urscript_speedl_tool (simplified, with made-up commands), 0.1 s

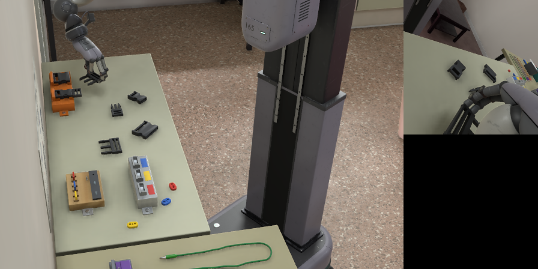R -274 1004 1635, 1 100 -1, 72 -1 -69, 45, tips 13 9 104, 20 66 105, 5 66 105, -8 35 48. Base. Camera 1058, 2 59 80, 100 -3 0

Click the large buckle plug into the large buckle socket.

speedl(in_tool([0.008, -0.038, 0.005, 0.00, 0.04, 0.69]), a=5)
rq_move(161)
set_thumb([0.000, 0.000, 0.000])
set_index([0.000, 0.000, 0.000])
set_middle([0.000, 0.000, 0.000])
set_ring([-0.010, 0.008, -0.008])
set_base([0.000, 0.000, 0.00])
